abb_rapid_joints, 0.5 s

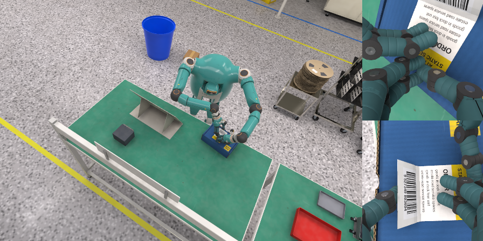R joints 94 29 -67 94 69 -65 114, 503 133 97, 28 46 -84, 88 -48 3, 41, tips 0 -31 145, 12 29 146, -12 25 145. L joints 90 42 -59 50 114 -94 -71, 574 118 92, -27 -50 -82, 7 84 -54, 0, tips 0 2 143, 12 -5 146, -12 -5 146. Torso joints 455. Base. Camera 1456 -155 1464, -59 -2 -81, -18 98 10
T_ROB_R: MoveAbsJ [94.2,29.5,-67.2,94.1,68.8,-64.7,113.8], vmax, fine, tool0;
T_ROB_R: g_MoveTo 40.8;
T_ROB_R: Set_thumb [0.0,-30.7,145.1];
T_ROB_R: Set_index [11.5,29.0,146.4];
T_ROB_R: Set_middle [-11.5,25.4,144.8];
T_ROB_L: MoveAbsJ [89.6,41.8,-58.8,50.3,113.6,-93.7,-71.0], vmax, fine, tool0;
T_ROB_L: g_MoveTo 0.0;
T_ROB_L: Set_thumb [0.0,1.9,143.3];
T_ROB_L: Set_index [11.5,-5.2,146.1];
T_ROB_L: Set_middle [-11.5,-5.2,146.2];
Set_torso [454.5];
Set_base [0.0,0.0,0.0];

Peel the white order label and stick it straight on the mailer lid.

T_ROB_R: MoveAbsJ [94.0,28.9,-67.6,94.8,67.9,-65.1,115.2], vmax, fine, tool0;
T_ROB_R: g_MoveTo 67.7;
T_ROB_R: Set_thumb [0.0,-41.2,145.9];
T_ROB_R: Set_index [11.5,40.3,147.0];
T_ROB_R: Set_middle [-11.5,47.5,147.1];
T_ROB_L: MoveAbsJ [89.8,41.7,-58.8,50.0,113.6,-93.8,-71.1], vmax, fine, tool0;
T_ROB_L: Set_thumb [0.0,0.0,141.7];
T_ROB_L: Set_index [11.5,-2.3,144.3];
T_ROB_L: Set_middle [-11.5,-1.6,144.6];
Set_base [0.0,-0.1,0.0];
